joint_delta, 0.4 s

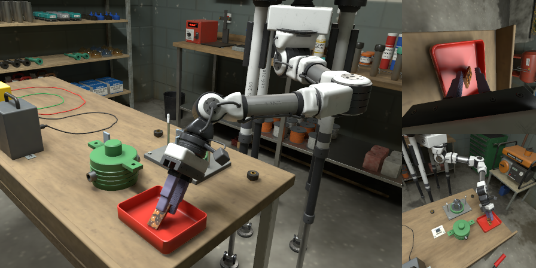R joints -34 89 93 92 120 61 -141, 911 -145 46, 59 -15 -79, 76 -20 61, 28. Torso joints 619. Base. Camera 1417 101 455, -86 -31 -40, -36 93 5

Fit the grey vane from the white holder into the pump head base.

R490511490520491513495500 B500500500
